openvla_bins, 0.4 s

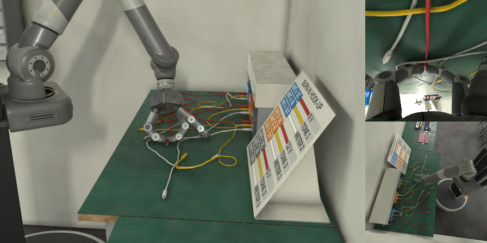R -47 66 1403, 5 99 -12, 99 -6 -9, 4, tips 0 -17 158, 30 126 155, 0 10 160, -30 126 155. Base. Camera 560, 0 -94 -35

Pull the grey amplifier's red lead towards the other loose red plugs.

128 128 128 128 128 128 25 128 122 129 128 128 128 128 136 129 128 128 128 128 128 128
